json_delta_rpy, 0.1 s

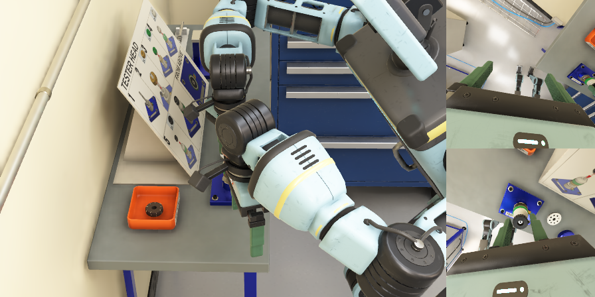R 454 -145 103, 0 0 -100, 37 -93 0, 38. L 508 190 210, 0 0 -100, 0 -100 0, 110. Base. Camera 743 1085 1091, -17 -77 -61, -97 24 -3

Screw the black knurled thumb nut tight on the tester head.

{"right": {"position": {"x": -0.1, "y": -0.3, "z": -0.4}, "rotation": {"roll": 0.1, "pitch": 0.0, "yaw": 12.0}}}
